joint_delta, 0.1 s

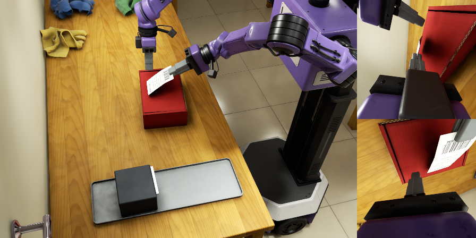R joints 104 25 73 69 -41 -86 70, 623 -95 125, 7 25 -97, 9 96 25, 0. L joints 130 9 51 116 -115 -74 54, 552 -8 156, 88 -8 -46, -46 5 -89, 0. Torso joints 712. Base. Camera 772 1020 1028, -16 -67 -73, -97 23 0

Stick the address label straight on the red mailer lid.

R490364482369534429538500 L472491480505458492538499 B500500500
